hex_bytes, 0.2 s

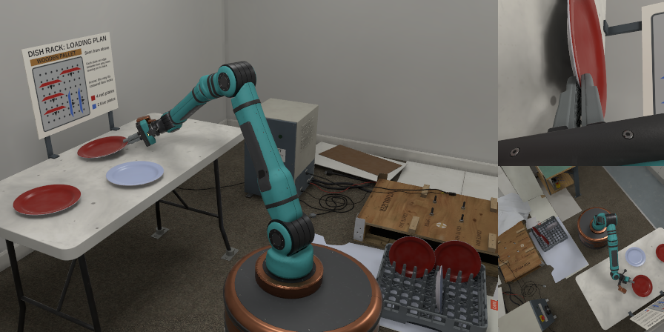R -556 790 1977, -90 36 -23, -35 -93 -8, 4. Base. Camera 1574, 0 42 91, 100 0 0

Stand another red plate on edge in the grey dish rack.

80396F6E18EE804801FFA800800800
